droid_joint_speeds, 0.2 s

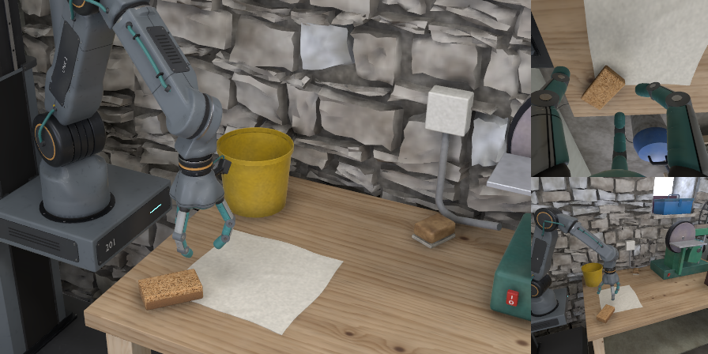R joints 20 20 110 -16 59 -2, 464 -145 117, 0 0 -100, 84 -55 0, 84, tips 0 -83 146, 30 17 146, -29 17 146. Torso joints 320. Camera 1180 -1267 969, -40 78 -48, 89 46 0

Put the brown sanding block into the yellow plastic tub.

[0.00, 0.02, 0.12, 0.04, -0.17, 0.44, 0.41, 0.000, 0.000, 0.000, 0.000, 0.000, 0.000, 0.000, 0.000, 0.000, 0.000]
